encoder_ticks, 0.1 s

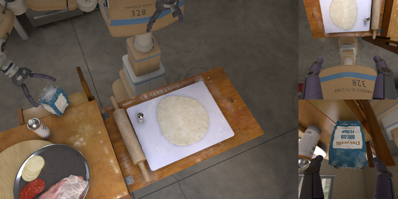R joints 51 108 -75 76 -49 56 -58, 252 -608 263, 48 49 -72, -71 71 1, 126, tips 0 -74 146, 0 74 147. L joints 157 -18 -113 70 -71 75 -93, 284 -20 508, 0 0 -100, 0 -100 0, 126, tips 0 75 146, 0 -74 147. Torso joints 666. Camera 902 -367 1232, -40 19 -90, 38 92 2
2629,3275,1197,2916,1492,2690,1384,126,0,-74,146,0,74,147,3834,1844,767,2842,1237,2896,991,126,0,75,146,0,-74,147,666

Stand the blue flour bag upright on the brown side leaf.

2682,3265,1142,2948,1530,2650,1418,126,0,-74,146,0,74,147,3835,1844,768,2843,1237,2896,991,126,0,75,146,0,-74,147,666
